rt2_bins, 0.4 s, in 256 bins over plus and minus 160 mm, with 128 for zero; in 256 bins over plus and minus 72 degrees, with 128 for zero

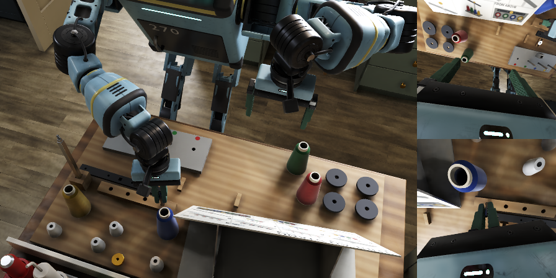R 586 109 74, 16 7 -98, 33 -94 -1, 8. L 430 342 304, 0 -2 -100, 2 -100 2, 110. Base. Camera 985 360 966, -56 -17 -81, -30 95 0

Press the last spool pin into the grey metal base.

0 127 128 137 128 128 128 255 128 128 128 128 128 128 0 128 128 128
